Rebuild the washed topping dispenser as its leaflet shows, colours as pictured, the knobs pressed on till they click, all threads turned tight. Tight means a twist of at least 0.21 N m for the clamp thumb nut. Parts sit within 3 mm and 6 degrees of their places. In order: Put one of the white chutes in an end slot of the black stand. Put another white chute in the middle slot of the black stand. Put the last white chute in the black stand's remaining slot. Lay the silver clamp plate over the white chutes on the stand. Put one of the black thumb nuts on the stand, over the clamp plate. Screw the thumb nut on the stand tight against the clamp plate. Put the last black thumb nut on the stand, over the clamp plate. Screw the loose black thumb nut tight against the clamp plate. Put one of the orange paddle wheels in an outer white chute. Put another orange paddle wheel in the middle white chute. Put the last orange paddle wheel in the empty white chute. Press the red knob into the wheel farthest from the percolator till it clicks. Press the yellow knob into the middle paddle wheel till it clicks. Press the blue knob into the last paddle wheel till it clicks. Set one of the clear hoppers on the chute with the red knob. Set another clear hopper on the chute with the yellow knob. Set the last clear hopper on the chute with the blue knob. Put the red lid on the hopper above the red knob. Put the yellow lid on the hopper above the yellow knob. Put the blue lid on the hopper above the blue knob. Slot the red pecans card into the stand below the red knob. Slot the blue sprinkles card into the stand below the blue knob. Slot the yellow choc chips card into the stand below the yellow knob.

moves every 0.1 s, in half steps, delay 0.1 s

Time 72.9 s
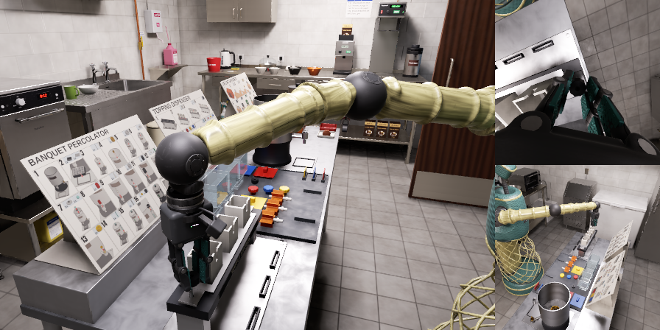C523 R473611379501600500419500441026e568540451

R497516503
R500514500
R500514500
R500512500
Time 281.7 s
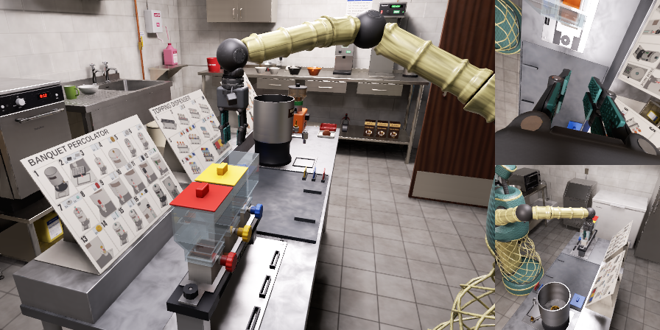C523 R491579495500600500404500529035e599505545

R507544602e526526551
R508542600e524526548
R506540599e523528546
R506540599e523530544
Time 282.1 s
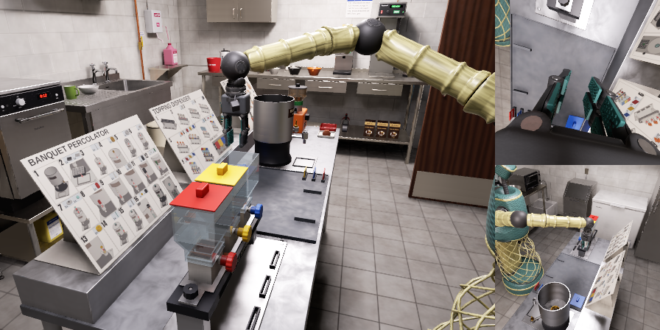C523 R492589516500600500404500529035e604510555

R507544602e522532541
R507544602e522530539
R506542599e522528535
R508542600e520530532
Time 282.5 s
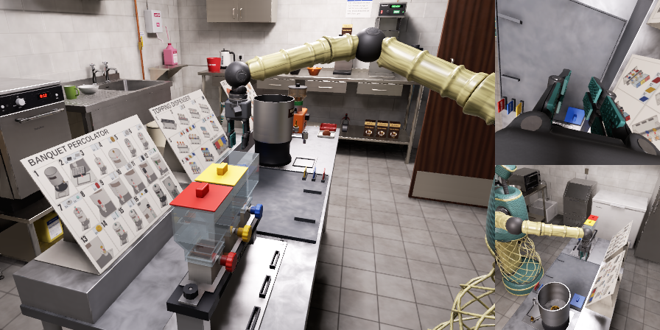C523 R493598539500600499404500529035e609517564

R508542600e519532530
R508540600e517530528
R506542599e514534525
R506542599e513534522
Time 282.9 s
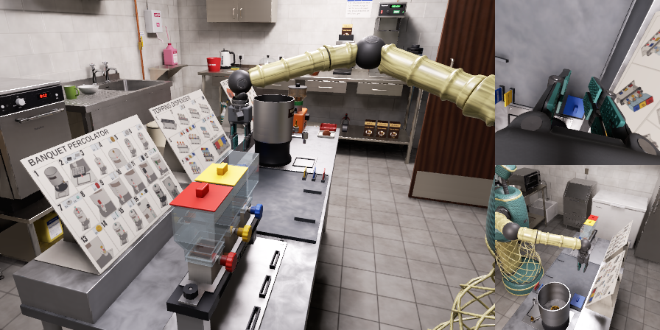C523 R495608560501600499404501529035e612525570

R506542599e509536519
R508542600e508534517
R508546598e506538514
R507550587e499540510
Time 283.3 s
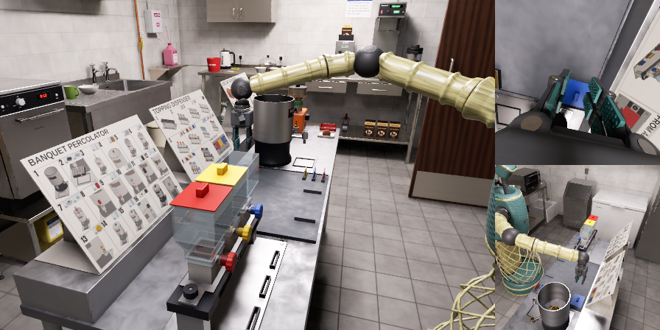C523 R496616579501600499404501529035e613531573

R506554578e498546508
R503552563e493538502
R503552549e494536500
R502544530
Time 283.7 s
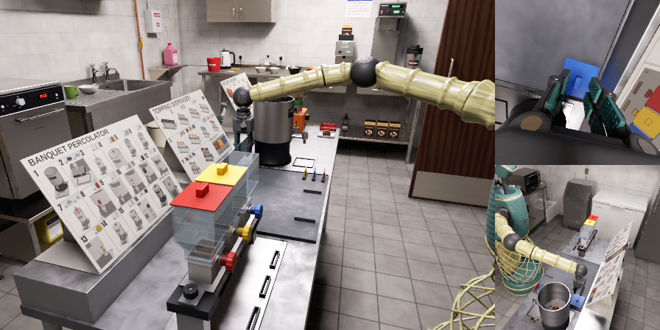C523 R497629597501600499404501529035e612542574

R502536515
R501524504
R500514500
hold
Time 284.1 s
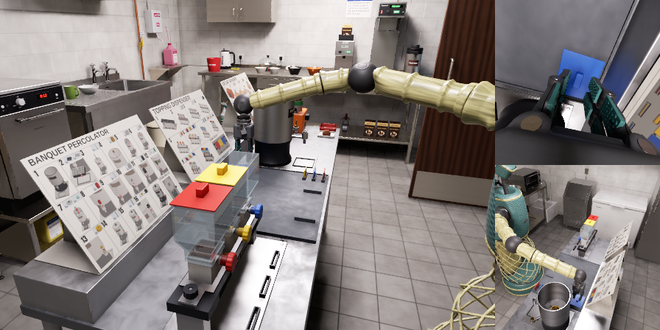C523 R497635599501600500404501529035e611545574

R501500498
hold
hold
R499516498
R499534498
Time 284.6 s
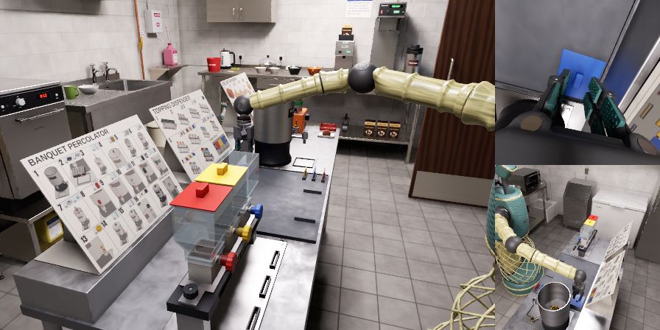C523 R497635599500600500404500529035e611545574

R501542498
R501536498
R502526499
R501516498
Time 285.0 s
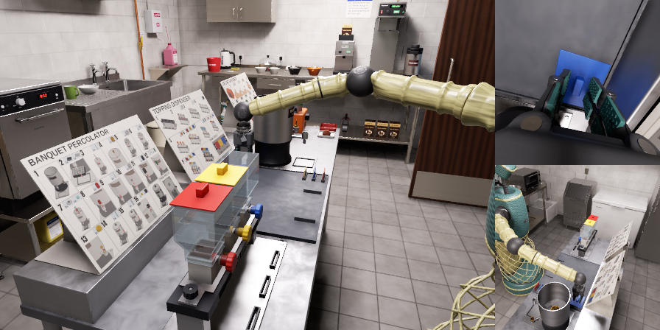C523 R497644599501600500404501529035e609550573

hold
hold
R500498500500500500473
hold
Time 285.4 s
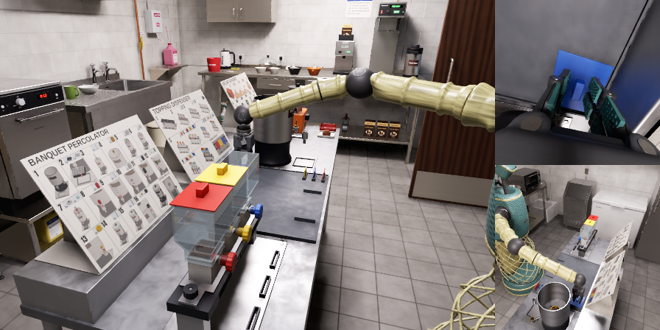C523 R497646599500600500404501529035e609550573

hold
hold
R501500498
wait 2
R500488492
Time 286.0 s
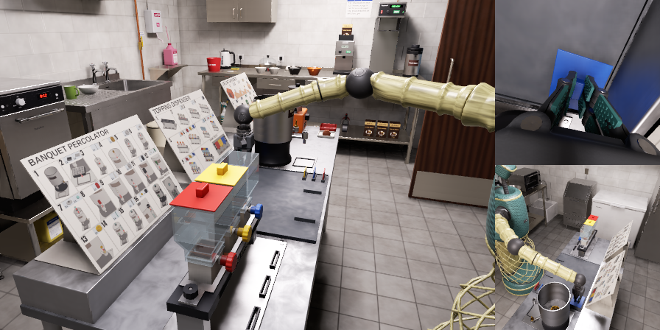C523 R497645599500600500404500529015e609550573

R501476482
R498462468e509476505
R498454454e513472506
R498444437
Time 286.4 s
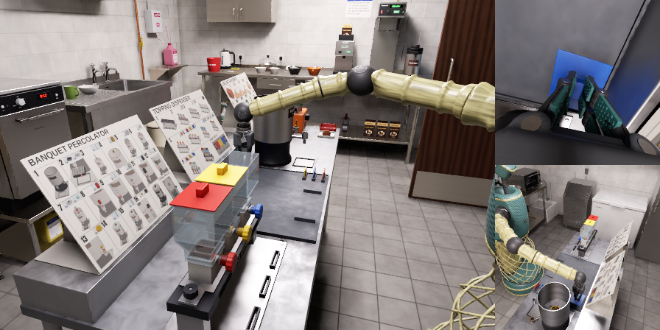C523 R497640594500600500404500529015e611545574

R500436425
R499434413
R498438408e506454493
R497442406e503458490
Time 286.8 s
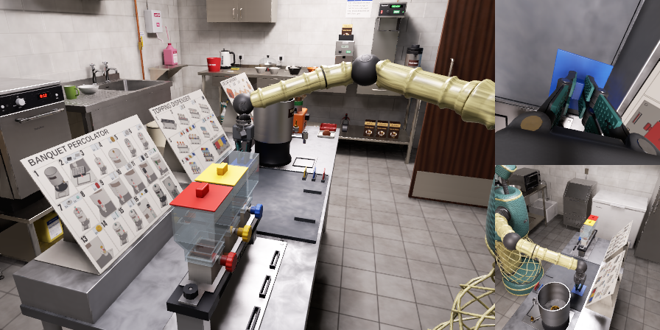C523 R497629580500600500404500529015e612537574

R499442406e499458487
R497440404e494462484
R497440404
R497442404
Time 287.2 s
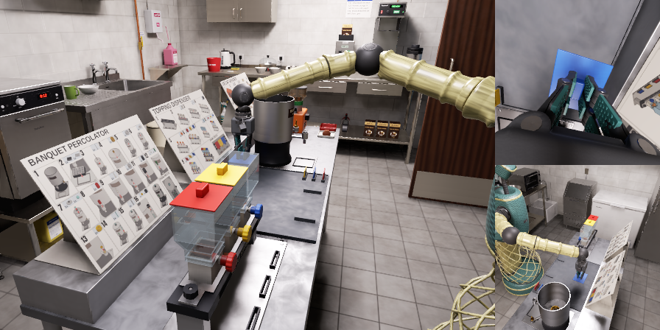C523 R497615558500600500404500529015e612525570

R499442406
R497440404e488464474
R497442406e488468474
R496442408e487468472
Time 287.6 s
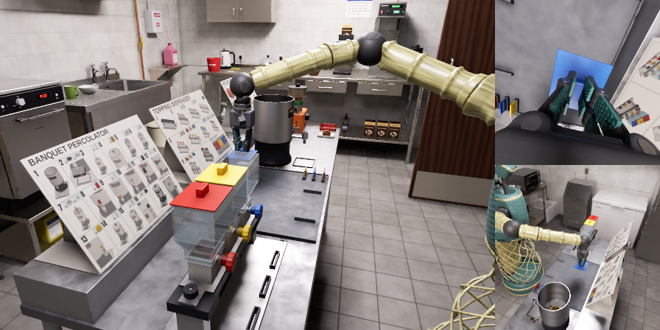C523 R496603537500600500404500529015e610517565

R499442406
R499442406
R499440404
R497440406e482468460
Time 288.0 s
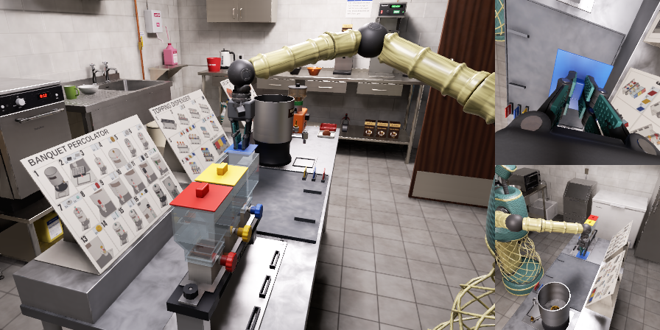C523 R496590517500600500404500529015e607508557

R496442408e482472460
R497444406e481470455
R499442406e482468453
R499440404e482468452
